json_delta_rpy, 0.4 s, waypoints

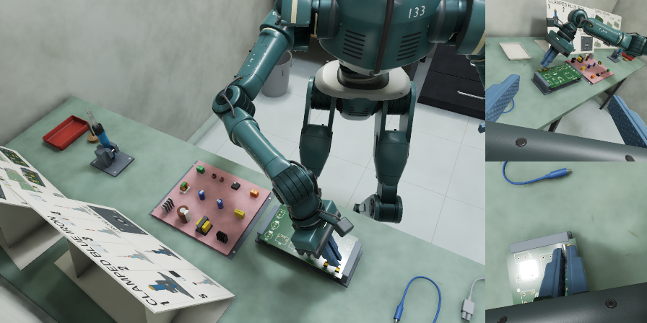R 607 -73 863, 17 45 -87, 94 -35 1, 5. L 424 218 1039, 37 -90 -24, -91 -40 10, 110. Base. Camera 970 -136 1562, -64 -19 -74, -20 98 -8

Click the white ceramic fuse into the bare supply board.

{"right": {"position": {"x": 1.4, "y": 0.2, "z": -6.8}, "grip": 0.00}, "left": {"position": {"x": 0.0, "y": -0.1, "z": 0.0}}, "base": {"forward": 0.6, "left": 0.0, "turn_left": 0.0}}
